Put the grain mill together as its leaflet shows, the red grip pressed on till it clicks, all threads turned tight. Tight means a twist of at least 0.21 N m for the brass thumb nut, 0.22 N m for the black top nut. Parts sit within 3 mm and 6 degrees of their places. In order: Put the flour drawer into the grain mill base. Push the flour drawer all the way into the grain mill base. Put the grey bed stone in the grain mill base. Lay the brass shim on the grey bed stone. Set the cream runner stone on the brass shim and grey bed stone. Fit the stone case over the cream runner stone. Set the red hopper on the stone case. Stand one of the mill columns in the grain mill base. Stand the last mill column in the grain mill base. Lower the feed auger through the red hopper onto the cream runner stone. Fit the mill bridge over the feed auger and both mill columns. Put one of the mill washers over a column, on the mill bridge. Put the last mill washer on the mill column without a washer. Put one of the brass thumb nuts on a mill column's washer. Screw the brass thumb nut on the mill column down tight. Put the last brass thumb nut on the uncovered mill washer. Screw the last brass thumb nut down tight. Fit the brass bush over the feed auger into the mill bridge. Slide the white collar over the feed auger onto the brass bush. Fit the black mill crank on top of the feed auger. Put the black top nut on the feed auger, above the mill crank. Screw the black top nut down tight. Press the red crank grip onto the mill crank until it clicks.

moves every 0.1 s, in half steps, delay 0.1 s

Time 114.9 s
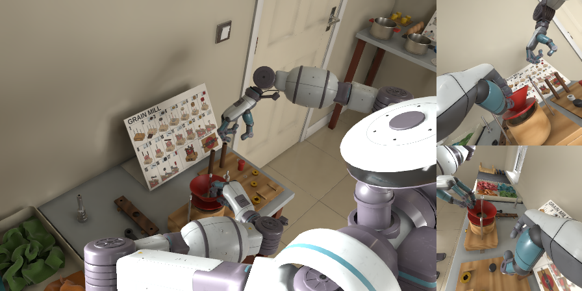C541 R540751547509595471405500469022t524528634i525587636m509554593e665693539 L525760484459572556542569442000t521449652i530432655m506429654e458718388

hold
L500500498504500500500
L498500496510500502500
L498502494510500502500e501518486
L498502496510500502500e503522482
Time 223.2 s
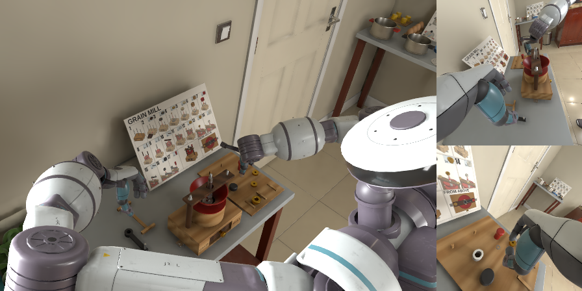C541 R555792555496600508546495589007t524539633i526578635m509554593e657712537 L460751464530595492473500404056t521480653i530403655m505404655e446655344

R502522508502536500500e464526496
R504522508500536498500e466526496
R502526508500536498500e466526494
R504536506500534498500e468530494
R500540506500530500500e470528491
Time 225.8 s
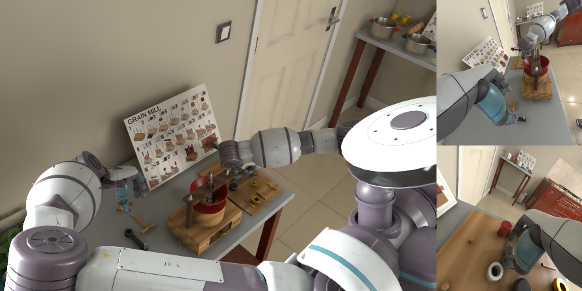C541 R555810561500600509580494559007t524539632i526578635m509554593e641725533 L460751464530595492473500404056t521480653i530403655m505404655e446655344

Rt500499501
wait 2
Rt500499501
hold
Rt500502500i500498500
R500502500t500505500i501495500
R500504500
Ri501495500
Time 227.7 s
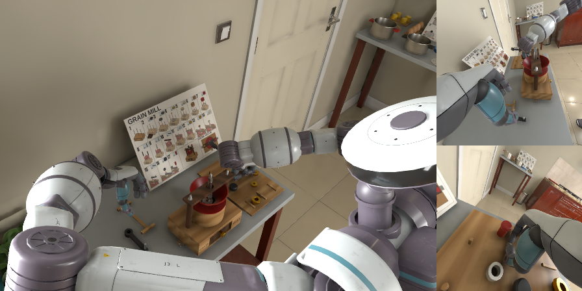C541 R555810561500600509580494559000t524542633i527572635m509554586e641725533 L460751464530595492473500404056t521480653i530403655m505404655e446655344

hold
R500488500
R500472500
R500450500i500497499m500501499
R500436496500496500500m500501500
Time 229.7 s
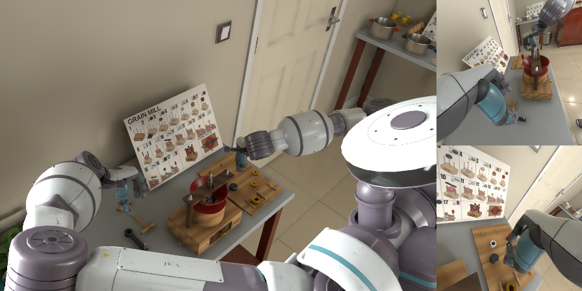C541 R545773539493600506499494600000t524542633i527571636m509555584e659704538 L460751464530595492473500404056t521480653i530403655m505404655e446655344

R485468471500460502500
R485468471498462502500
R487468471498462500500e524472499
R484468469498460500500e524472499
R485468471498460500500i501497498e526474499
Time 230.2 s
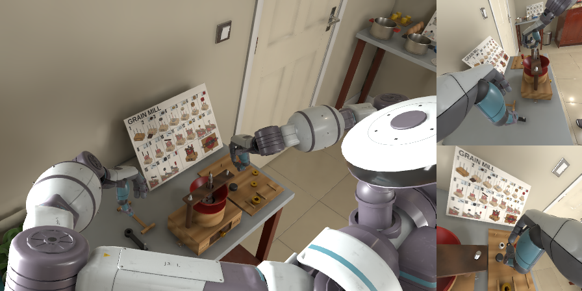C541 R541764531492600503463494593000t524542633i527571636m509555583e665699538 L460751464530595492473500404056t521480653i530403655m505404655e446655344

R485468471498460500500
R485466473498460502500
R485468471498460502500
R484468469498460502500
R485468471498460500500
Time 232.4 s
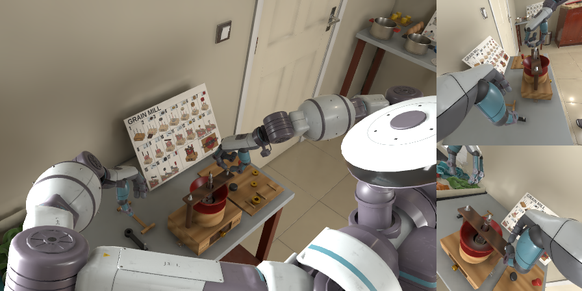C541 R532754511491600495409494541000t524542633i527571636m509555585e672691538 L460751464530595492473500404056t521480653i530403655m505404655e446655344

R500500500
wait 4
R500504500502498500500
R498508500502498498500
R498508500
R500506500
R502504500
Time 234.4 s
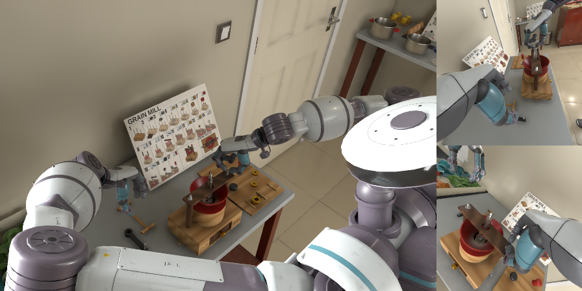C541 R532755511492600496408494540000t524542633i527571636m509555585e671691538 L460751464530595492473500404056t521480653i530403655m505404655e446655344

R500508500
R500510500
R500512500
R500510500
R500510500
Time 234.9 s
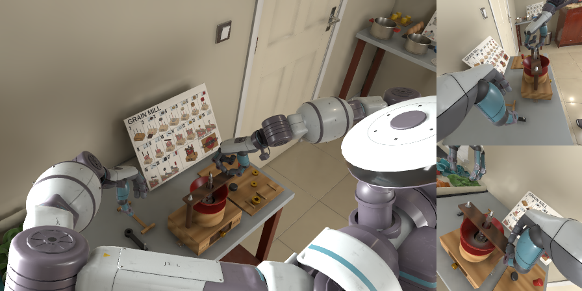C541 R532757511492600496408494540000t524542633i527571636m509555585e671692538 L460751464530595492473500404056t521480653i530403655m505404655e446655344

R500510500
R500510500
hold
R500500500
hold
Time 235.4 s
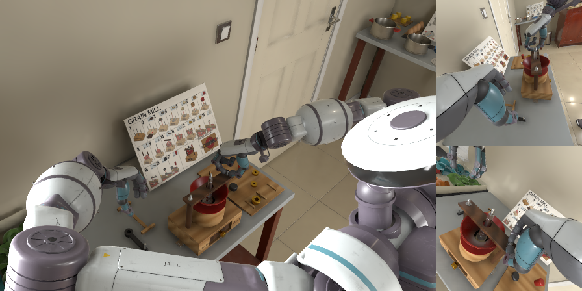C541 R532759511492600496408494540000t524542633i527571636m509555585e671693538 L460751464530595492473500404056t521480653i530403655m505404655e446655344

hold
hold
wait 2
Rt500502500i500498499
Rt500501500i500499500
Rt500499500i500501500
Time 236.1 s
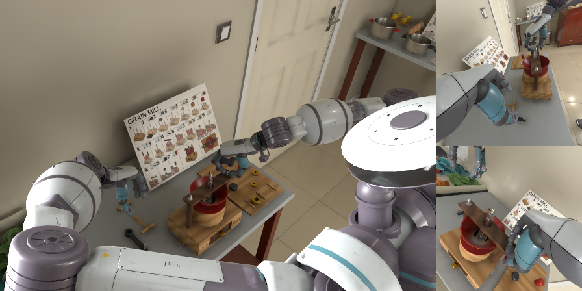C541 R532759511492600496408494540000t524542633i527571636m509555585e671693538 L460751464530595492473500404056t521480653i530403655m505404655e446655344

hold
Rt500498500i500501500
Rt500498500i500502500
Rt500496500i499503500
Rt500494500i499505500
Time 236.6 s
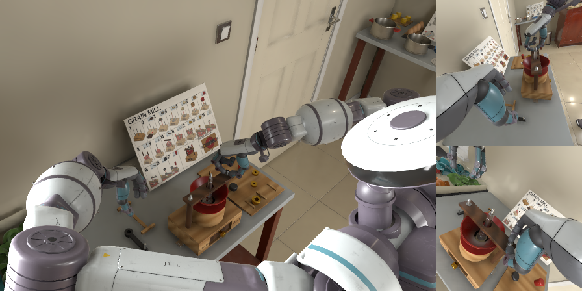C541 R532759511492600496408494540003t524541633i527573636m509555585e671693538 L460751464530595492473500404056t521480653i530403655m505404655e446655344

Rt500494500
Ri500502500
R502498502
R502474504500502500500t501498501i500501500m500500508
R506452508500504500500t501501500i500501499
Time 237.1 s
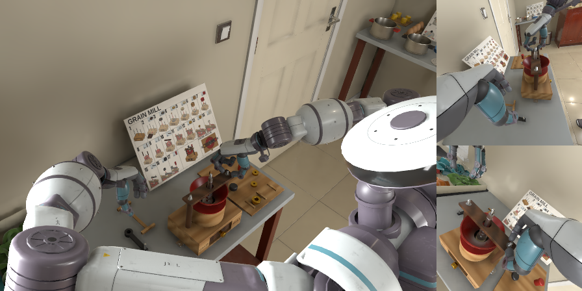C541 R532759512492600496408495540011t524534633i526577636m509555585e671693538 L460751464530595492473500404056t521480653i530403655m505404655e446655344

R522472531502512500500t501504499i501497498m500500504
R541512556502520498500t500501500i500501500m500500502
R534526548500516498500t500502501i500501501
R515510521500508498500t500504499i500497499m500500499
Rt499500500i499500500m499500500
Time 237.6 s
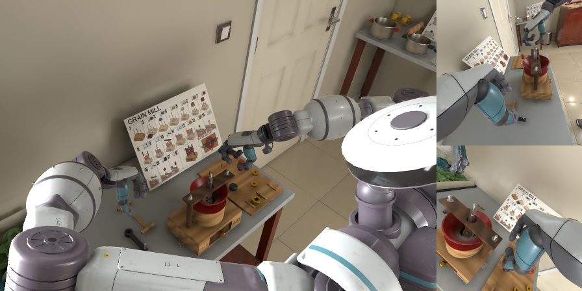C541 R538756521492600497413495550009t525537633i527578635m509554593e678691536 L460751464530595492473500404056t521480653i530403655m505404655e446655344

R498500498t499500500
Rm500500501
Ri500501500
Rt500500501i500502502m500500501
Rt501493509i499511511m499502508
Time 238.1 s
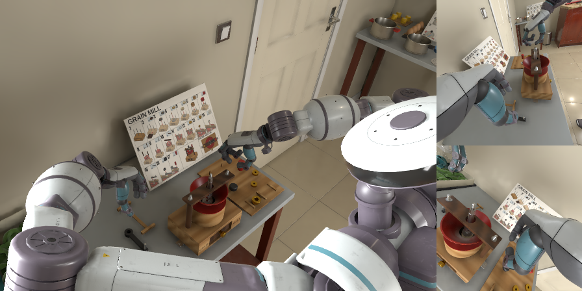C541 R538756521493600498414495550008t524538633i526578635m509554593e678691536 L460751464530595492473500404056t521480653i530403655m505404655e446655344

Rt500478519i499527519m498514538
Rt502459518i503542515m499549557
Rt498460509i505538505m501565546
Rt497473500i507520499m502556520
Rt497488498i506507499m502530503
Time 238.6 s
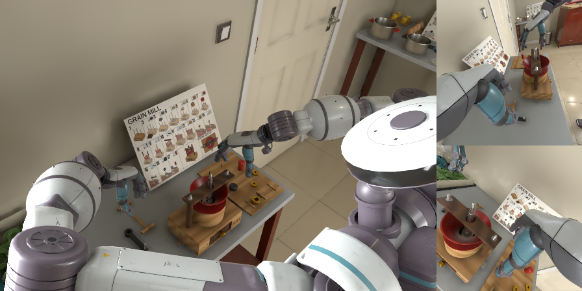C541 R538756521493600498414495550104t524493654i529626654m508610654e678691536 L460751464530595492473500404056t521480653i530403655m505404655e446655344

Rm501513500
hold
hold
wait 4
R504490506500502500500t500508501i500499500m500498499
R509484516500504500500t500511501i500495500m500495499
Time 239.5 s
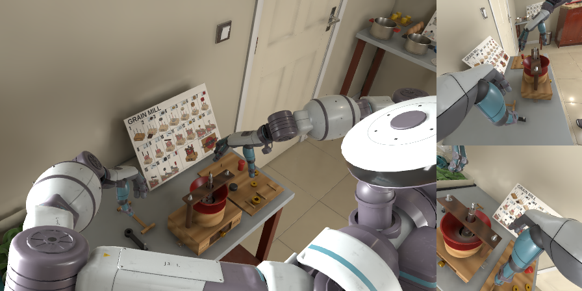C541 R538756521493600498414495550119t522486652i534628654m509630655e678691536 L460751464530595492473500404056t521480653i530403655m505404655e446655344

R519496529500510500500t500512501i500493500m500492500
R528520539500514498500t499511501i500494499m500491501e522494493
R534536544500516498500t499511500m500490500e522496491
R534540546502516498500t500511500i500495499m500489500
R532540547502516498500t500511500i500493499m500489500
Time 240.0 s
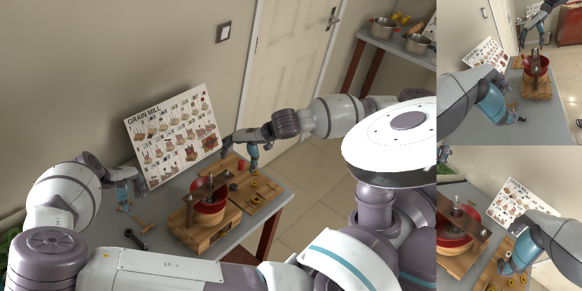C541 R544758529494600498419496558093t521504653i533616655m509618655e682690534 L460751464530595492473500404056t521480653i530403655m505404655e446655344

R532540547502516498500t500511500i500491499m500489500
R532540547500518498500t500510500i500490500m500490500
R534540546500518498500t500509500i500490500m500490500
R534540546502516498500t500508500i500489500m500489500
R534540546502516498500t500507500i500489500m500489500
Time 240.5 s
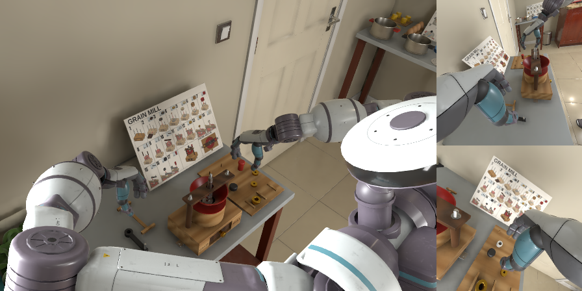C541 R552769541496600499429497570061t521520653i533602655m509601655e687691532 L460751464530595492473500404056t521480653i530403655m505404655e446655343

R532540547502518498500t500501500i500490500m500495500
R532540547500518496500t500501500i500496500m500495500
R532540547500516496500t500499500i500501500m500499500e504500498
R532540547500516498500t501509498i500497499m500495498e504500498
R534540546502516498500t500501500i500499500m500499500e502502498
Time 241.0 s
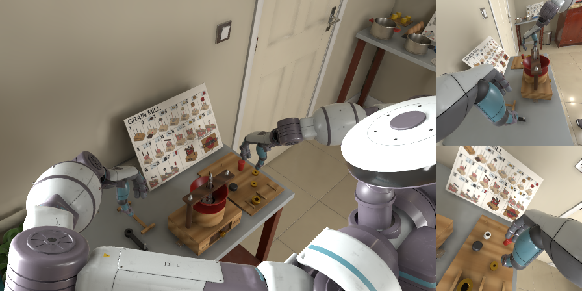C541 R561780554498600500440499580045t521525653i533591654m509590655e690692531 L460751464530595492473500404056t521480653i530403655m505404655e446655344

R532544545502516498500t500502500m500499500
R526548537500514498500t501514497i500493499m500493498
R519556527500510498500t500499500i500499500m500500501
R511554516m500502501
R504546506502502500500t499492502i500503501
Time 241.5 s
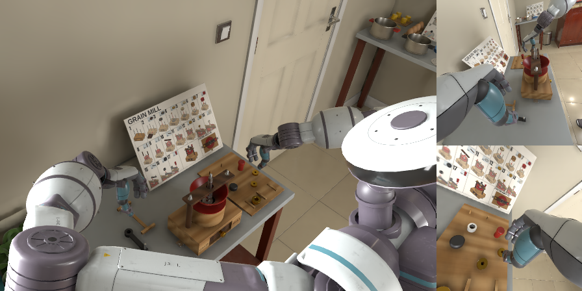C541 R568792564500600500451500587029t522536651i533586654m509585653e689695530 L460751464530595492473500404056t521480653i530403655m505404655e446655344

R500530500
R500516500
hold
hold
hold
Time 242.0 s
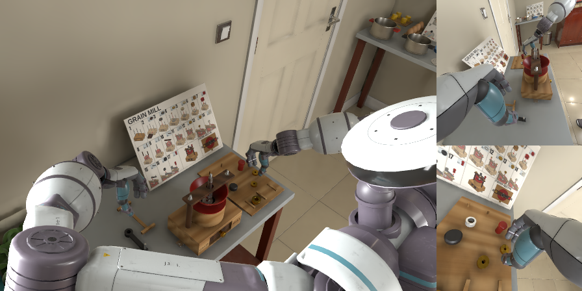C541 R568799565500600500452500588040t521528653i533589655m509588654e688698530 L460751464530595492473500404056t521480653i530403655m505404655e446655344

R500504500
R500508500
R500510500
R500510500
R500512500
R500512500
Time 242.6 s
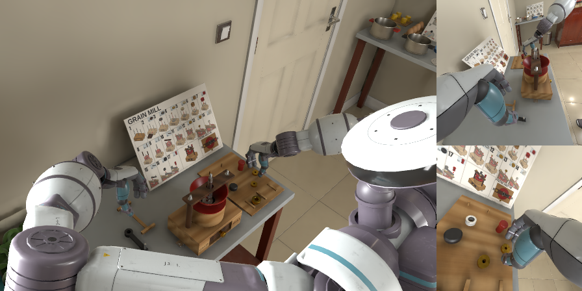C541 R568801565500600500452499588040t521528653i533589655m509588654e687699531 L460751464530595492473500404056t521480653i530403655m505404655e446655344

R498512500
R498510500
R498510500
R500508500
R500508500
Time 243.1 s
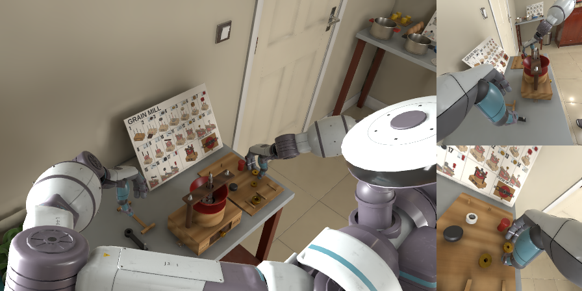C541 R568804565500600500452500588040t521528653i533589655m509588654e686700531 L460751464530595492473500404056t521480653i530403655m505404655e446655344

R500500500
hold
hold
hold
hold
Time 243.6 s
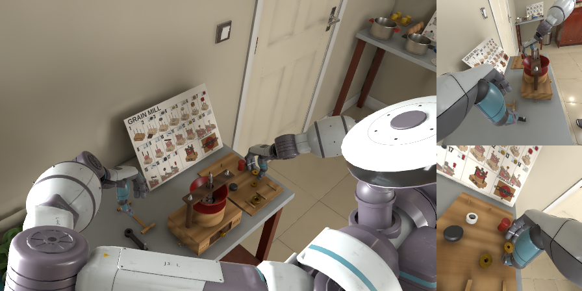C541 R568804565500600500452500588040t521528653i533589655m509588654e686700531 L460751464530595492473500404056t521480653i530403655m505404655e446655344

hold
Rt500504500i500498500m500498500
Rt500508500i500494500m500494500
Rt500510500i500491500m500491500
Rt500506500i500490500m500490500
Rt500505500i500494500m500495500
Rt500502500i500499500m500499500
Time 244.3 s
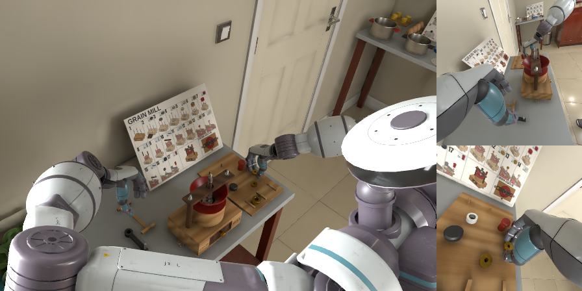C541 R568804565500600500452500588022t521536654i533578655m509578655e686700531 L460751464530595492473500404056t521480653i530403655m505404655e446655344

Rt502517495i499494498m500494497
Rt503530489i498487495m499487494
Rt503530488i498485494m499486493
Rt503527489i498484494m499486494
R500496500t503526490
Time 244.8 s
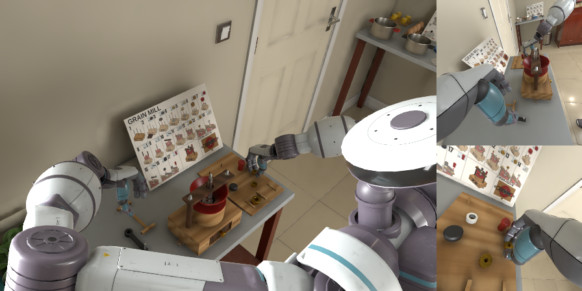C541 R568804565500600500452500588015t521542652i534578654m508577653e686700531 L460751464530595492473500404056t521480653i530403655m505404655e446655344

R502484500t504528489i497483494m500486494
R500468500t504527490m500487495
R498450498t504526490i497484495
R494436492498498500500t503525491i497485495m500488495
R481426475498492500500t503523492i497486496m500489496
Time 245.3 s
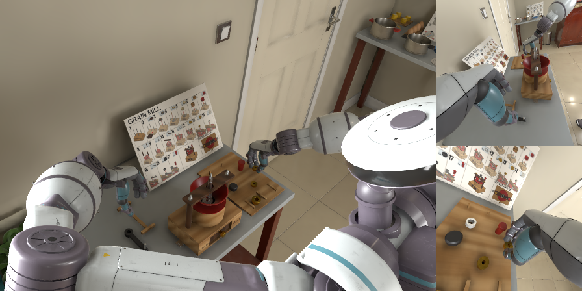C541 R568797565500600500452499587015t521541652i534577654m508576654e688698530 L460751465530595492473500404056t521480653i530403655m505404655e446655344

R464424456500484500500t503521493i497487496m500490496
R451426442500480498500t502519494i498488496m500491496
R447428434500476498500t502517495m500492497e484484511
R443430431498476500500t502516495i498489497m500493497e479484513
R443430431498476500500t502516495i498490497e475490513
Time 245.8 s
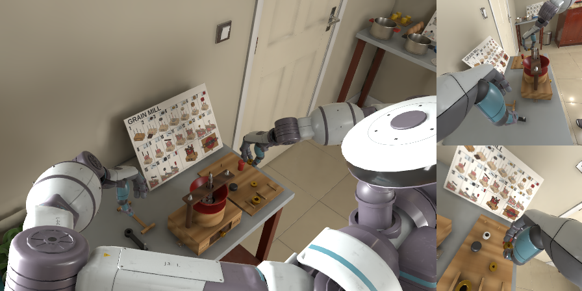C541 R558777551500600501438500578016t521540653i534577654m509576654e688694531 L460751464530595492473500404056t521480653i530403655m505404655e446655344

R445430433498476500500i498491497e471494513
R445430433500476500500t502515496e469492516
R443430431500474500500e461488518
R443430431498474500500
R445428433498476500500t503517495
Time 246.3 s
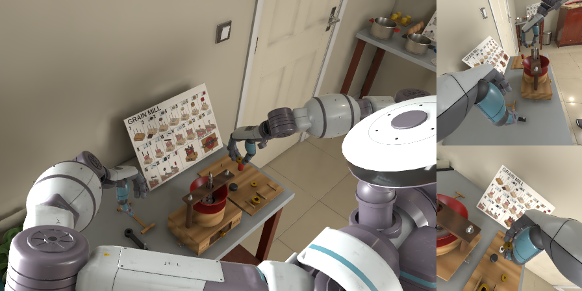C541 R543758533500600501422499562016t521540653i534577654m509576654e680691535 L460751464530595492473500404056t521480653i530403655m505404655e446654344

R445430431498476500500
R443434429498476500500
R440438427498474500500e433486521
R436444425500472500500e425484522
R434452423500472500500e419488518
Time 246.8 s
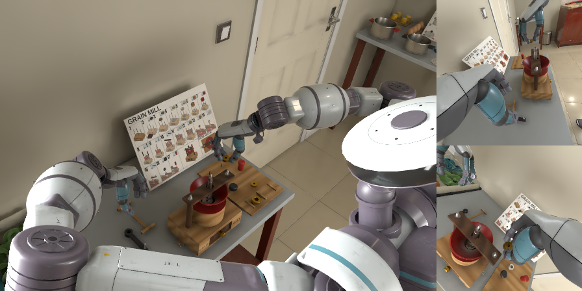C541 R529741514500600500410500543016t521540653i534577654m509576654e665689540 L460751464530595491473500404056t521480653i530403655m505404655e446654344

R432460419500472500500e415492516
R432474417498470500500e410496512
R434502417498470500500e410510506
R434522419498472500500e414520502
R442538427500474502500e422526498
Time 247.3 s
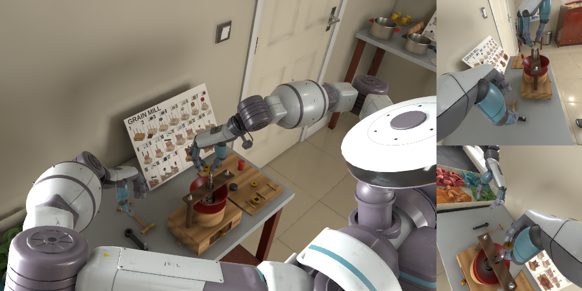C541 R512735492500600500401500517016t521540653i534577654m509576654e642687543 L460751464530595492473500404056t521480653i530403655m505404655e446655344

R451546440500478502500e436528495
R466546458498486502500
R481540475498492502500
R493532488500496500500
R498518496
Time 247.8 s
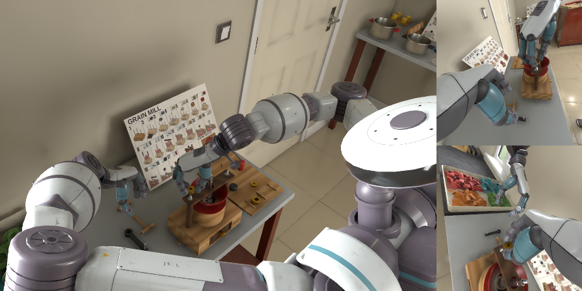C541 R502747479500600500400500503016t522540653i534577654m509576654e626694542 L460751464530595492473500404056t521480653i530403655m505404655e446654344

hold
hold
Rt502516495i498490497m500494498
hold
hold
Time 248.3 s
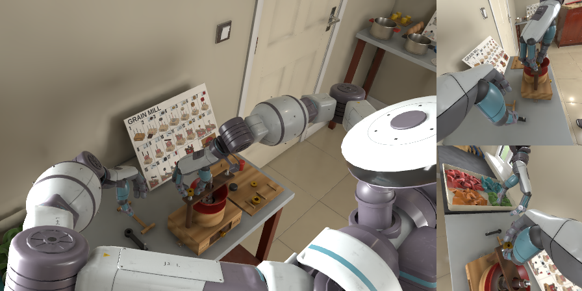C541 R502748479500600500400500503016t521540653i534577654m509576654e626696542 L460751464530595492473500404056t521480653i530403655m505404655e446655344

R504504500498500502500
R506506500
R504508502
R502506502
R500506500
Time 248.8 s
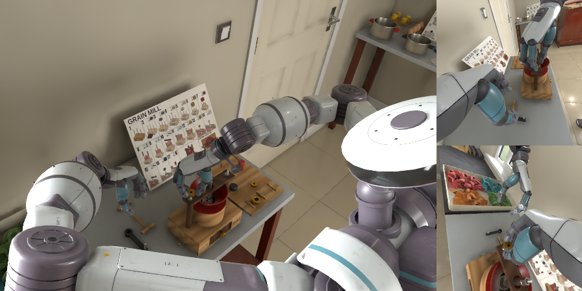C541 R503749479499600499400499503016t521540653i534577654m509576654e627696542 L460751464530595492473500404056t521480653i530403655m505404655e446655344

R500506500
R500510500
R500510500
R500510500
R500510500
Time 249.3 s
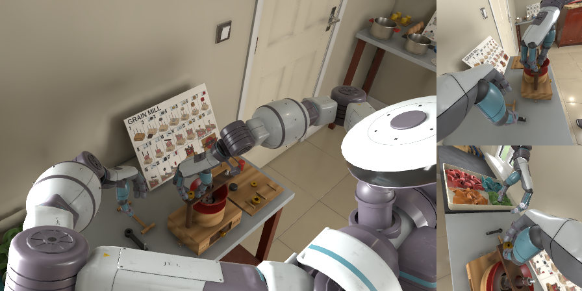C541 R503751479499600499400499503016t522540653i534577654m509576654e627698541 L460751464530595492473500404056t521480653i530403655m505404655e446655344

R500510500
R500510500
R500500500
hold
hold
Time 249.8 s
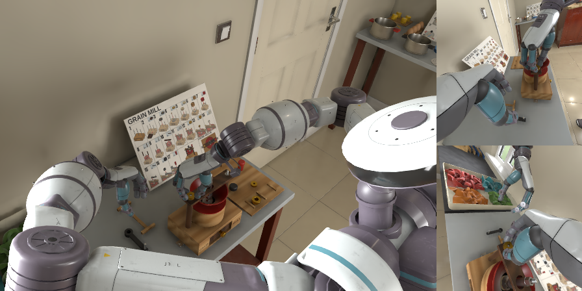C541 R503752479499600499400499503016t522540653i534577654m509576654e627699541 L460751464530595492473500404056t521480653i530403655m505404655e446655344

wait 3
Rt502512497i498492498m500496499
Rt501504499i499497499m500499499
Rt500499500i500501500m500501500
hold
Ri500501500m500501500
Rt500499500i500501500m500501500
Rt500497500i500503500m500503500
Rt500492500i500507500m500508500
Ri499508500m500509500
Ri499504500m500506500
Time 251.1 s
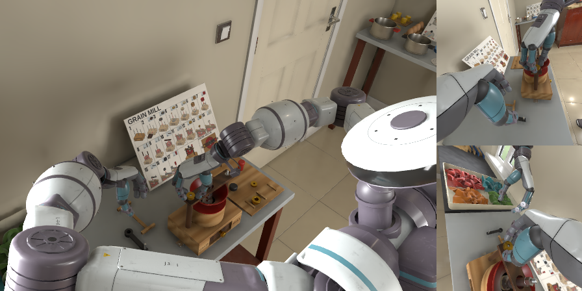C541 R503752479499600499400499503027t521535653i534583655m509581654e627699541 L460751464530595492473500404056t521480653i530403655m505404655e446655344

Rm500502500
Ri500499500
hold
R496502502500500502500
R490504498502500506500
R479504487
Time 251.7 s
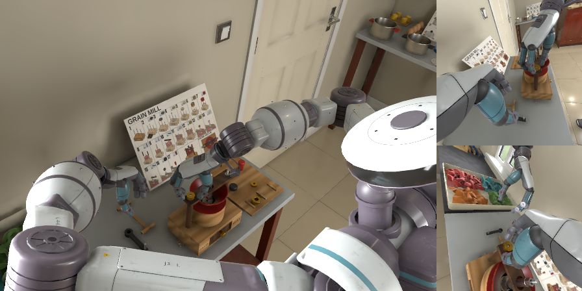C541 R502753479498600499400498503036t521530653i534586655m509587654e627699541 L460751464530595492473500404056t521480653i530403655m505404655e446655344

R471500475
R465500478
R461500488
R460500508t500507500
R465500524t498509499
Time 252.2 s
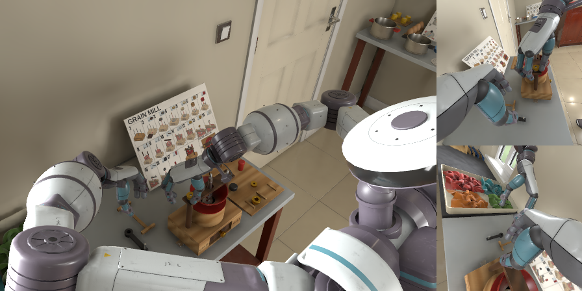C541 R495753475497600500400497502042t524524654i534586655m509587654e619701540 L460751464530595492473500404056t521480653i530403655m505404655e446655344

R480500537t495509499e502486504
R496500544t491508498e518486505
R514500545t488503499
R530504533t490496500
R539502514500498500500t494493501
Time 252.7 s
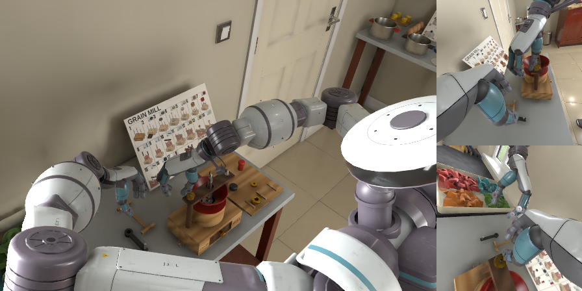C541 R492753483497600500400497503027t520539652i534586655m509587654e620699540 L459751464530595492473500404056t521480653i530403655m505404655e446654344

R538500494t497492501
R527500479t502495501
R517500469t504497501
R500500468t505499501
R486500467t506501500
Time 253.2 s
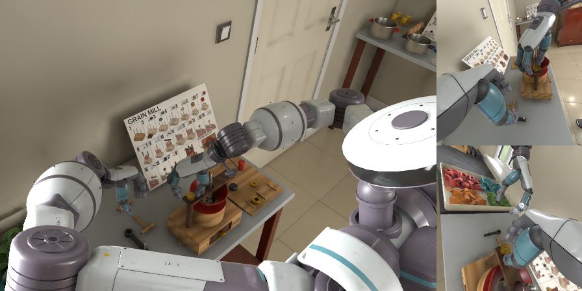C541 R500753480497600500400497502038t517528653i534586655m509587654e626700541 L460751464530595492473500404056t521480653i530403655m505404655e446654344

R473500473t506503500e460500496
R463500486t506506499
R460500506t503508499
R465500522t500510499
R480500537t497509499
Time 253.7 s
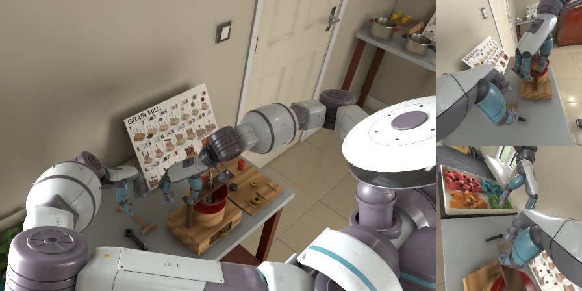C541 R493753475497600500400497502039t528527654i534586655m509587654e618701540 L460751464530595492473500404056t521480653i530403655m505404655e446654344

R496500544t493506499
R514502541t491500499
R528502531t491495500
R537502512t493491501
R538502494t496490502e534492506
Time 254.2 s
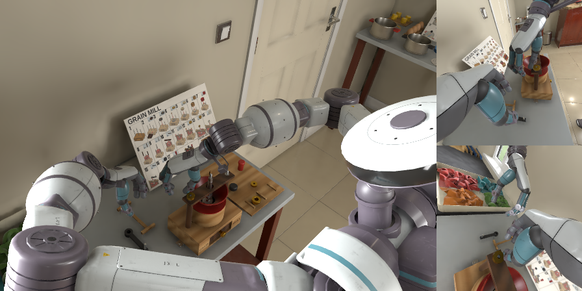C541 R494753484497600500400497502027t520539651i534586655m509587654e622700540 L460751465530595492473500404056t521480653i530403655m505404655e446655344

R529502479t499490502
R519500469t502492502
R500500466
R486500467t504499500
R473500477t503502500
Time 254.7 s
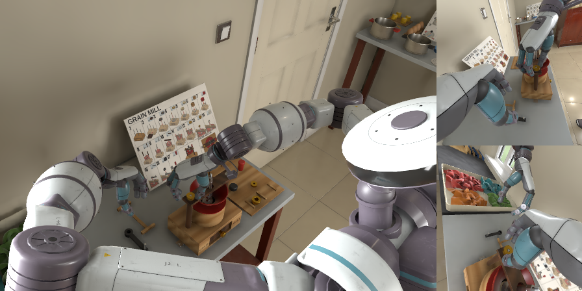C541 R499753477497600500400497502042t517524654i534586655m509587654e625700541 L460751464530595492473500404056t521480653i530403655m505404655e446655344

R463500490t504505500
R462500508t503509499
R467500522t500512499
R478500537t497513498
R492500544t493510498
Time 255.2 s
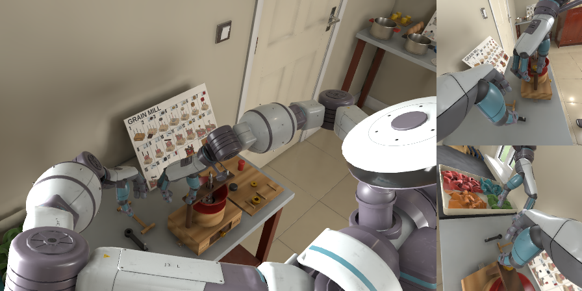C541 R492753476497600500400497502041t530525654i534586655m509587654e617701539 L460751464530595492473500404056t521480653i530403655m505404655e446655344

R510500546t489508498e532486508
R528502535t488499500
R539502516t491495501
R540502496t494492501
R529500481t498493501
